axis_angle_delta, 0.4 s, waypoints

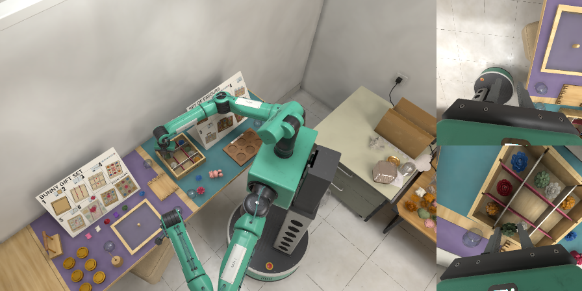R 669 44 75, 0 0 -100, -94 -33 0, 36. L 356 440 178, -1 0 -100, 90 -44 -1, 35. Base. Camera -29 740 1630, 25 -48 -84, -90 -44 -2

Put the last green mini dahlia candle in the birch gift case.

right position: -0.1 -0.2 -0.9; gripper: 0.0
left position: 0.0 0.0 0.0; rotation: 1.00 -0.06 -0.06 0.1
base: 0.0 0.0 0.0
